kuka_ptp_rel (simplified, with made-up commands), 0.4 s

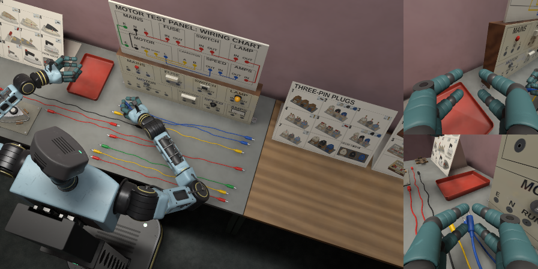R joints 28 34 -50 110 51 -33 83, 509 30 95, 50 78 -39, 84 -54 0, 3, tips 19 -10 131, 19 10 131, -19 12 132, -19 -12 132. L joints -1 67 -2 118 88 -27 70, 554 258 209, 78 -55 -30, -58 -82 0, 23, tips 19 20 131, 19 -19 131, -19 -19 131, -19 19 131. Torso joints 662. Base. Camera -177 -487 1682, 38 10 -92, 31 -95 2

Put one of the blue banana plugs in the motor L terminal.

R: PTP_REL {A1 -19.41, A2 -9.65, A3 10.11, A4 9.77, A5 -34.45, A6 -6.59, A7 16.82}
R: GRIP(2.7)
R: SET_middle({middle_x 0.0, middle_y -2.1, middle_z -1.1})
R: SET_ring({ring_x 0.0, ring_y 1.0, ring_z 0.0})
L: PTP_REL {A1 0.18, A2 -0.06, A3 -0.17, A4 -0.08, A5 -0.04, A6 -0.04, A7 -0.01}
